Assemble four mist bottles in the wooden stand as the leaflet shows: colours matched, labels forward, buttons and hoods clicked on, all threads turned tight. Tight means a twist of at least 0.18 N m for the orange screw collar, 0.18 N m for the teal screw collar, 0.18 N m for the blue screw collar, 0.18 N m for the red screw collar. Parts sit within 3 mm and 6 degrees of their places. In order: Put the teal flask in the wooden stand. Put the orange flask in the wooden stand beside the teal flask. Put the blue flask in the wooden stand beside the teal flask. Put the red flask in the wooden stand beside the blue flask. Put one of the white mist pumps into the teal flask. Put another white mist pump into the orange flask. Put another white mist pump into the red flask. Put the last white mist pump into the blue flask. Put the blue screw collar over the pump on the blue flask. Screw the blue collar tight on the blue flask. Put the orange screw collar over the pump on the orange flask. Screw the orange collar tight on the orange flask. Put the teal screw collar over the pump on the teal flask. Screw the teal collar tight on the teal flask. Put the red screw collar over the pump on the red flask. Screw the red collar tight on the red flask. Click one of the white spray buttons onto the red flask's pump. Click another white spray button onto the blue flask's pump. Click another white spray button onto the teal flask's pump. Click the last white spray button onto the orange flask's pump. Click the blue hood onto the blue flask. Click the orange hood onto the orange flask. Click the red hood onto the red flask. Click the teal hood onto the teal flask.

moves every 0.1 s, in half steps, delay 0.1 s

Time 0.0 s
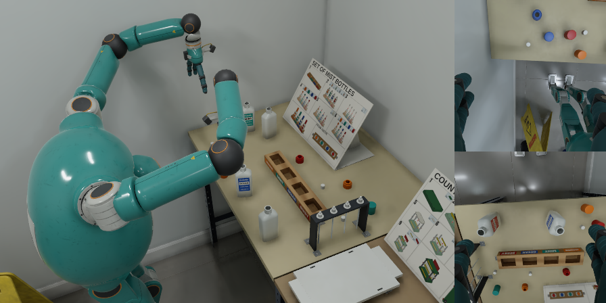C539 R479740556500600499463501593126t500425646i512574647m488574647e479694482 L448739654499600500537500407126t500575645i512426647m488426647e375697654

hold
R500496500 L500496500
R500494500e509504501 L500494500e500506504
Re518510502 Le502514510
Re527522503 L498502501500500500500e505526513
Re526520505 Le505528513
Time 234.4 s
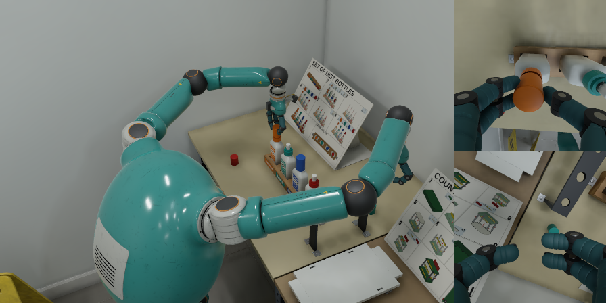C539 R599759524500600500421500562022t500480629i512519631m488519630e559716462 L521777619498600505534505406023t500521645i512481647m488480646e448723624

L497504499500584500500
L497504499500592500500
L498502501500594500500
L498500501500594500500
L498502501500592500500
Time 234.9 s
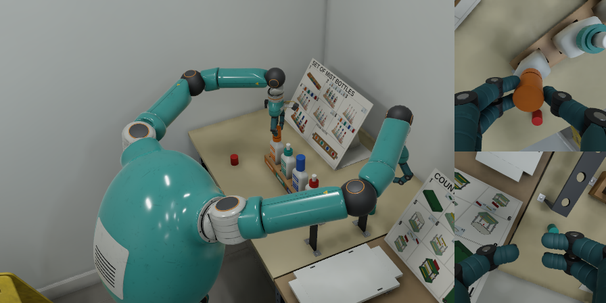C539 R599759524500600500421500562022t500480629i512519631m488519630e559716462 L520778619502600505461505408023t500520645i512481647m488480646e445724626

L498504501500590500500
L498504501500578500500
L500506500500560500500
L500512500500534500500
L500516500e498500501
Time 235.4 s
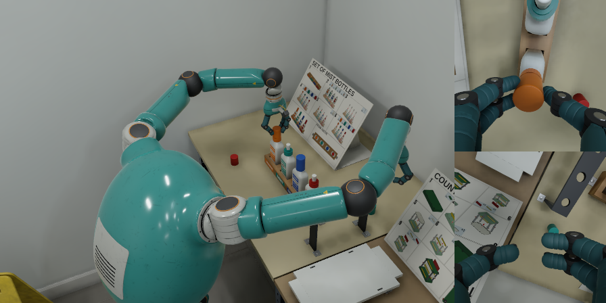C539 R599759524500600500421500562022t500480629i512519631m488519630e559716462 L520779619505600502409505459023t500520645i512481647m488480646e443726627

L498520501m500516494
L500524500
L498524501
hold
L499512503
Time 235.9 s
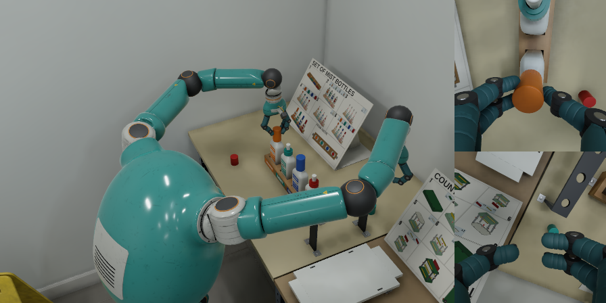C539 R599759524500600500421500562022t500480629i512519631m488519630e559716463 L520779619506600502407506464022t500520645i512481646m488480646e443725627

L501502502
L500494500
L500488500
L500488500
hold
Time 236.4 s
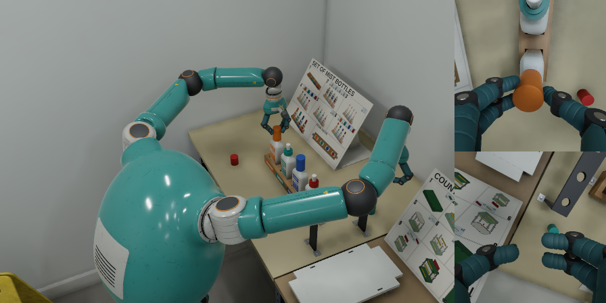C539 R599759524500600500421500562022t500480629i512519631m488519630e559716462 L520777619505600502407505464023t500520645i512481647m488480646e443724627

L500498500500500500500
hold
Lt500481493i500516495m500514496
L499502498500502500500t500485495i500513496m500511497
L497506499500504500500t500487496i500511496m500509497
L498510501t500489497i500510497m500508498
L500510500t500490497i500509497m500507498
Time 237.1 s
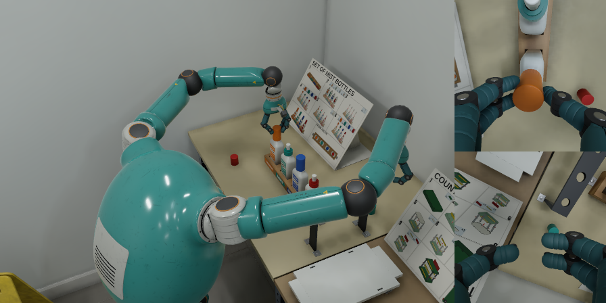C539 R599759524500600500421500562022t500480629i512519631m488519630e559716462 L520778619505600502406505466023t500521645i512481647m488480646e443725627

Lt500491497i500508497m500506498
L500504500i500507498
Lt500492497m500505498
Li500507498
L500502500t500494498i500505498m500504499
L500502500500502500500t500498500i500502500m500501500
Lt500501500i500499500m500499500
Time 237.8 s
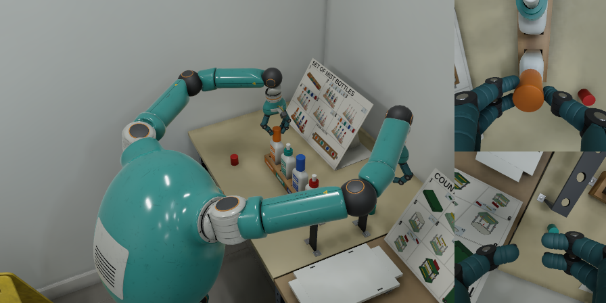C539 R599759524500600500421500562022t500480629i512519631m488519630e559716462 L520779619505600502406505466025t500521645i512480647m488479646e443725627

L500498500t500502500i500498500m500498500
L500492500t500503500i500497500m500497500
L500474500t500504500i500496500m500496500
L498454501t500512500i500488500m500488500
L490444502t500513500i500486500m500487500
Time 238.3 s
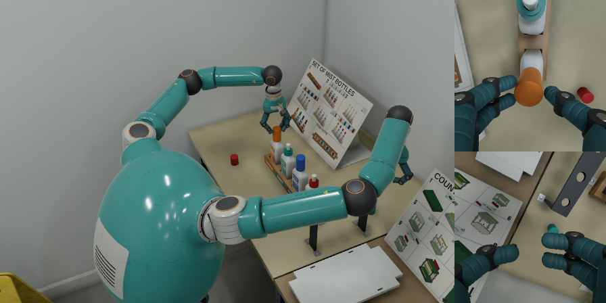C539 R599759524500600500421500562022t500480629i512519631m488519630e559716462 L520775619505600502406505467033t500525646i512476647m488475646e443724627

L478448504t500511500
L448472509
L422500515
L407528519
L404546518
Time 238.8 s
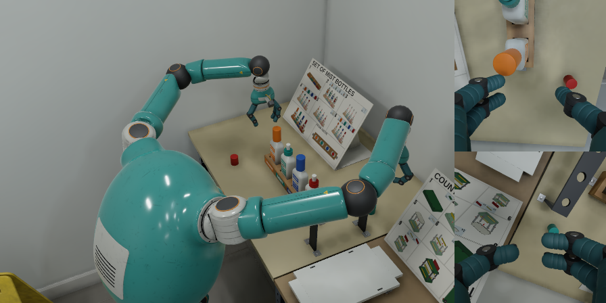C539 R599759524500600500421500562022t500480629i512519631m488519630e559716462 L504769622505600502406506467057t500538646i512463647m488463646e428720633

L406558517498498501500
L411564515
L421574513
L432584513501500502500e433514504
L450590509
